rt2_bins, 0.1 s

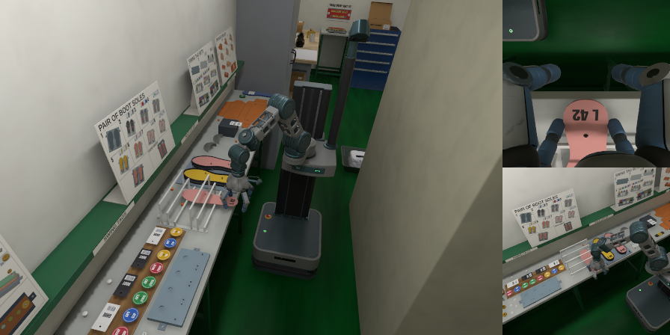R 544 -272 889, 1 0 -100, 71 -71 0, 100, tips 0 -58 158, 58 0 158, 0 60 157, -61 0 158. Base. Camera 1645 -35 1855, -82 -13 -56, -20 98 5

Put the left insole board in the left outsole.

0 128 134 128 128 128 128 121 128 128 128 128 128 128 128 128 128 128 128 128 128 128 128
